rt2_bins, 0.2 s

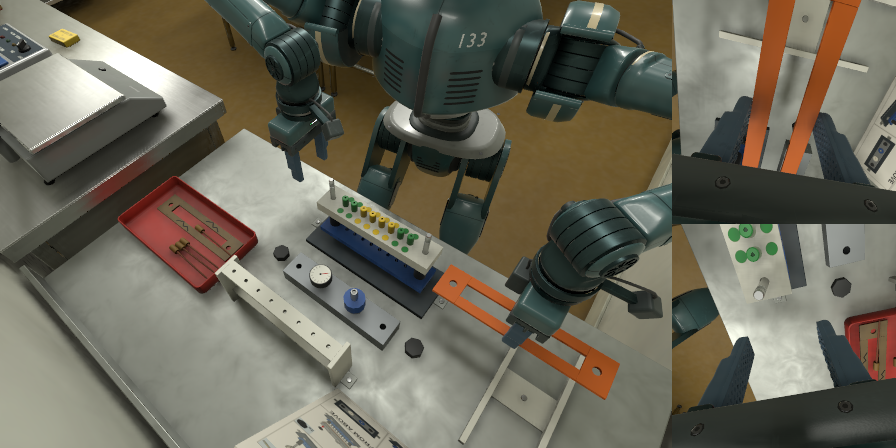R 332 -137 222, -1 0 -100, 98 -18 -1, 57. L 448 275 193, 1 -1 -100, 98 -19 1, 55. Base. Camera 741 172 730, -49 -32 -81, -47 88 -6

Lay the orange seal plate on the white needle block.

0 126 94 129 128 128 128 114 118 105 144 128 128 128 151 128 128 128
